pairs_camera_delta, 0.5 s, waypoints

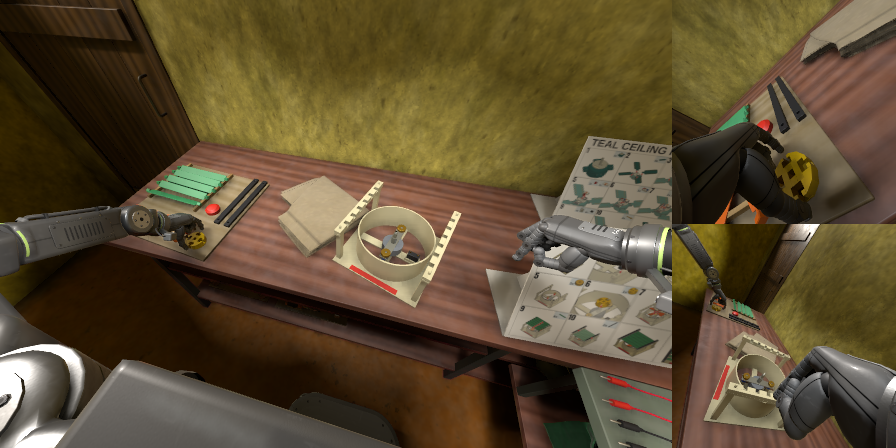R 310 55 395, -26 51 82, -51 -79 34, 0, tips 18 37 68, 14 40 105, 5 37 63, -9 34 55, -19 32 50. L -442 40 732, 0 66 75, -22 73 -64, 45, tips 12 0 104, 13 -79 105, 6 -36 62, -8 -34 55, -18 -33 50. Base. Head 14 49. Camera 1415, 0 -66 -75

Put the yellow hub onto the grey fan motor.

R: position x=+0 y=+0 z=+0 rotation rx=+0.0 ry=+0.0 rz=+0.0 thumb thumb_x=+0 thumb_y=+0 thumb_z=+1 index index_x=+0 index_y=+0 index_z=+0 middle middle_x=+0 middle_y=+0 middle_z=+0 ring ring_x=+0 ring_y=+0 ring_z=+1 little little_x=+0 little_y=+0 little_z=+1 | L: position x=+0 y=+6 z=+7 rotation rx=+0.2 ry=+0.2 rz=+0.4 grip=-25 thumb thumb_x=+0 thumb_y=-6 thumb_z=+1 index index_x=+0 index_y=+9 index_z=+0 middle middle_x=+0 middle_y=+0 middle_z=+0 ring ring_x=+0 ring_y=+0 ring_z=+0 little little_x=+0 little_y=+0 little_z=+0 | base forward=+1 left=+0 turn_left=+0.0
